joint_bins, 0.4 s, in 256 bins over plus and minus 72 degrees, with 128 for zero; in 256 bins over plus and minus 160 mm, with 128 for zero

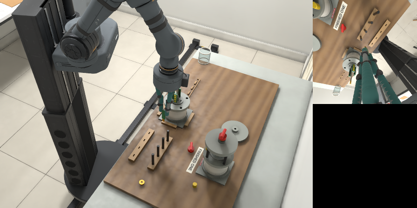R joints 74 -65 28 121 -9 37 15, 406 -195 193, -3 1 -100, -57 -82 1, 17. Torso joints 908. Base. Camera 482 -1013 1070, -9 69 -72, 99 13 0

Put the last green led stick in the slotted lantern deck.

116 129 126 127 128 131 193 28 128 128 128 128
